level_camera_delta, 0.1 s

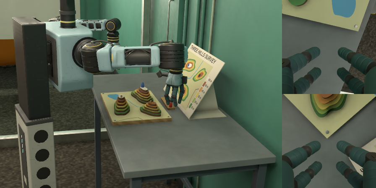R 163 604 1595, -1 100 -1, 48 1 88, 23, tips 19 -20 131, 19 19 131, -19 19 131, -19 -20 131. L -131 555 1959, 1 100 0, -90 1 -43, 25, tips 18 21 131, 19 -21 130, -19 -20 131, -19 21 131. Base. Camera 1521, 1 34 94, 100 -3 0

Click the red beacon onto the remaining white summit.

R501511565501552499501t500500500i500500500m500500500r500500500 L434501546500500501501i500500500m500500500r500500500 B500500500
